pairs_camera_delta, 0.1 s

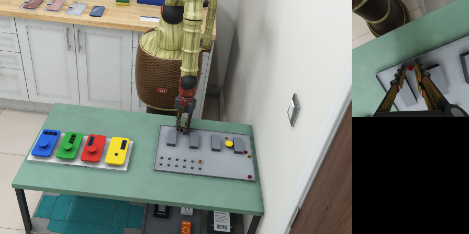R 31 54 1866, -9 78 62, 91 32 -27, 27. Base. Camera 1220, 9 -78 -62

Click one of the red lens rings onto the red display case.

position x=+0 y=+0 z=+1 rotation rx=+0.0 ry=+0.1 rz=-0.1 grip=-27 | base forward=+0 left=+0 turn_left=+0.0
